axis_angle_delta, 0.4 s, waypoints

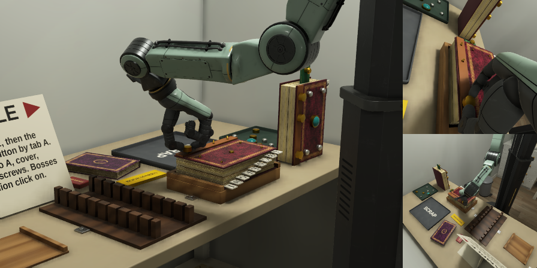R 430 290 90, 0 0 -100, 21 -98 0, 8, tips 22 37 128, 24 73 130, 8 54 76, -13 52 68. Base. Camera -1068 545 535, 95 -18 -26, -18 -98 1

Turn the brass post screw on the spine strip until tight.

position: 0.0 0.0 0.0; gripper: 1.3; thumb: 0.0 -0.4 0.0; index: 0.0 0.3 0.0; middle: 0.0 -0.1 0.0; ring: 0.0 0.0 0.0
base: 0.0 0.0 0.0
